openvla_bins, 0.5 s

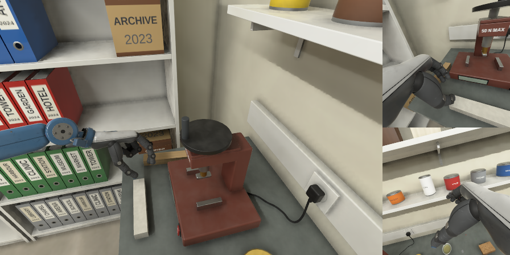R 147 163 -163, 31 4 95, 95 -6 -30, 136, tips 21 -15 175, 30 148 177, 6 149 178, -18 150 173, -40 147 146. L -178 140 704, 45 82 35, -64 57 -52, 54, tips 21 -29 177, 33 -104 179, 9 -104 178, -14 -57 94, -30 -55 85. Camera 612, 0 -80 -60

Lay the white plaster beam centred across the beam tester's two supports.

128 128 128 128 128 128 255 128 128 128 128 128 128 128 128 128 128 128 128 128 128 128 120 149 107 128 181 169 100 128 128 128 128 128 128 128 128 128 128 128 128 128 128 128
